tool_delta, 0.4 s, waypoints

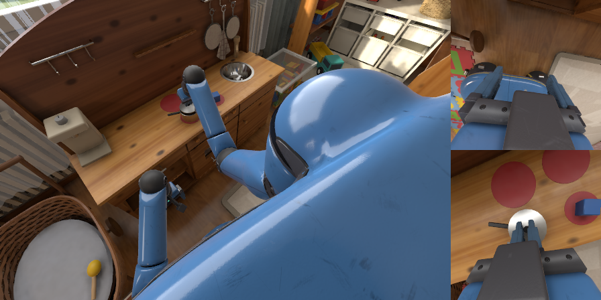R -173 580 652, -29 86 41, 82 0 58, 12. L -213 728 220, 0 100 0, 70 0 71, 94. Camera 1181, 0 83 55, 100 0 0

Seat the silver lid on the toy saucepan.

R490497511500500500489 L500500500
